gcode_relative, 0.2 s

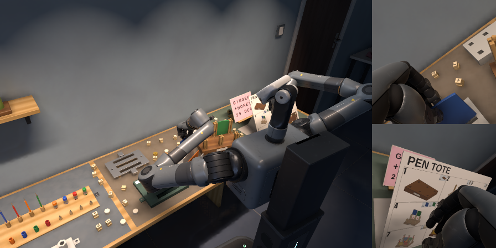R 418 -399 243, -1 -1 -100, 82 -57 -1, 15, tips 17 31 124, 25 63 125, 6 62 125, -13 41 66. L 507 107 158, 1 0 -100, -98 -20 -1, 0, tips 17 -39 123, 24 -55 124, 6 -53 124, -13 -41 58. Base. Camera -445 654 1012, 71 -41 -57, -48 -88 2

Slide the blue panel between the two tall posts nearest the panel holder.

T1 G91 G1 X0.0 Y0.0 Z0.0 A0.0 B0.0 C0.0 S15.2
T2 G91 G1 X13.1 Y-29.7 Z28.4 A0.5 B0.1 C-3.4 S0.0
T2 M100 (index) 0.0 1.2 -0.3
T2 M100 (ring) -0.1 -0.9 -1.1
